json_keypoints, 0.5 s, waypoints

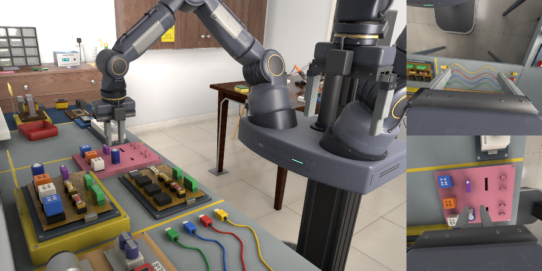R 546 -314 77, 0 -9 -100, -100 2 0, 26. L 361 255 265, 0 0 -100, 0 100 0, 110. Base. Camera 855 522 414, -57 -75 -35, -80 60 3
{"right": {"points": [545.8, -303.0, 196.4, 568.9, -314.3, 77.0, 523.3, -313.6, 76.8]}, "left": {"points": [361.3, 255.2, 385.0, 361.1, 320.2, 265.0, 361.1, 190.2, 265.0]}, "base": [0.0, 0.0, 0.000]}

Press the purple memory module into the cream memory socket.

{"right": {"points": [557.4, -368.3, 180.7, 580.5, -368.3, 60.8, 535.0, -367.6, 60.6]}, "left": {"points": [361.5, 254.6, 385.1, 361.2, 319.6, 265.1, 361.2, 189.6, 265.1]}, "base": [-0.2, 0.0, 0.000]}
